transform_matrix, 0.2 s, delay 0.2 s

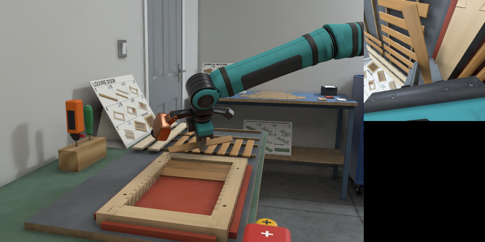R 688 -86 85, 2 -56 -83, -29 79 -54, 25. Camera 662 1038 387, 8 -98 -20, -100 -8 0
matrix: -0.955 -0.294 0.024 0.688 -0.257 0.789 -0.558 -0.086 0.145 -0.539 -0.830 0.085; gripper: 0.025

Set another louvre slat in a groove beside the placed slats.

matrix: -0.996 0.007 -0.094 0.699 0.069 0.740 -0.669 0.034 0.065 -0.672 -0.738 0.085; gripper: 0.000
